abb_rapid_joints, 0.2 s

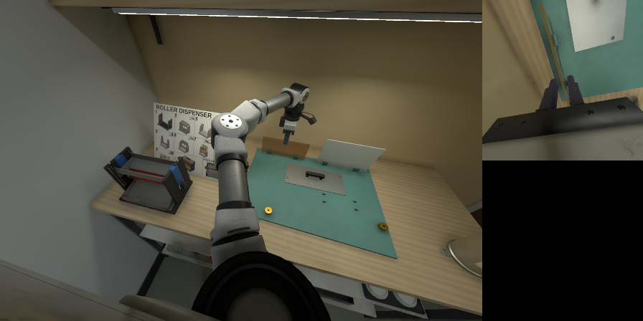R joints -27 100 98 63 78 88 59, 886 -43 118, -1 0 -100, -100 6 1, 20. Torso joints 672. Base. Head 14 46. Camera 248 19 605, 67 17 -72, 24 -97 0
MoveAbsJ [-27.4,99.7,97.6,63.0,77.7,88.0,58.6], vmax, fine, tool0;
g_MoveTo 20.3;
Set_torso [672.1];
Set_base [0.0,0.0,0.0];
Set_head [13.9,46.1];

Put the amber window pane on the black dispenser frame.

g_MoveTo 0.5;
Set_base [-0.2,0.0,0.0];
